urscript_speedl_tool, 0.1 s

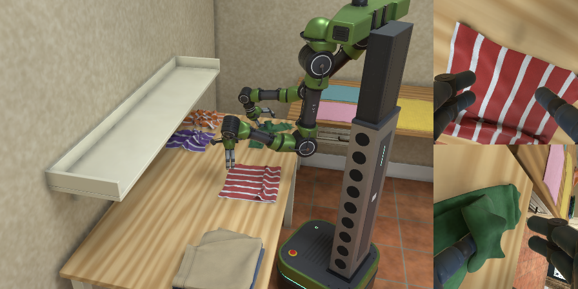R 281 1121 2148, 80 54 25, 52 -84 16, 44, tips 0 -31 146, 12 30 147, -12 30 147. L 33 1051 1609, 0 100 -1, -6 1 100, 60, tips 0 39 145, 12 -38 147, -12 -38 147. Base. Camera 1182, -1 51 86, 100 2 0

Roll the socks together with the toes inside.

speedl(in_tool([-0.005, 0.028, -0.030, 0.62, 0.01, -0.01]), a=5) # right
rq_move(164) # right
set_thumb([0.000, 0.000, 0.000]) # right
set_index([0.000, 0.000, 0.000]) # right
set_middle([0.000, 0.000, 0.000]) # right
speedl(in_tool([0.000, 0.000, 0.000, 0.00, 0.00, 0.00]), a=5) # left
rq_move(133) # left
set_thumb([0.000, 0.000, 0.000]) # left
set_index([0.000, 0.000, 0.000]) # left
set_middle([0.000, 0.000, 0.000]) # left
set_base([0.000, 0.000, 0.00])
